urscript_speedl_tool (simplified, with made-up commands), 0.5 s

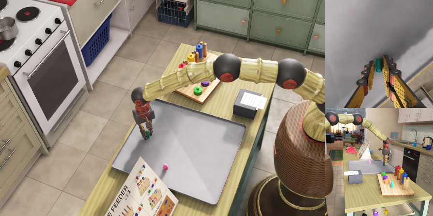R -190 1545 1100, 0 100 0, -93 0 -37, 18. Base. Camera 1580, -6 77 63, 100 7 0

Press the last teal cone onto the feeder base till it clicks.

speedl(in_tool([-0.037, -0.082, -0.063, 0.00, 0.00, 0.00]), a=5)
rq_move(237)
set_base([0.000, 0.000, 0.000])
